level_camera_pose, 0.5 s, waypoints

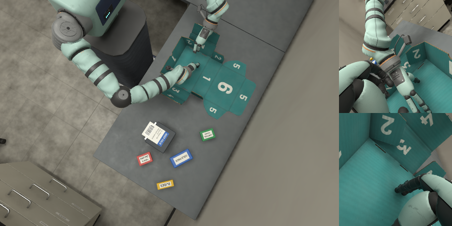R 106 1077 406, 3 100 1, 72 -3 70, 81, tips 13 -13 103, 17 87 105, 3 94 103. L 135 932 477, -3 100 -8, 46 9 88, 25, tips 14 -14 90, 13 -66 92, 5 -37 63. Base. Camera 1888, 0 99 16, 100 0 0
R527769351503600501572497570081t500500500i500500500m500500500 L534733369497600492546509588025t500500500i500500500m500500500 B500500500

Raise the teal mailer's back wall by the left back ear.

R526773351501600501571499570075t500510503i500497500m501494502 L550740369510599494548500588025t499500500m500500501
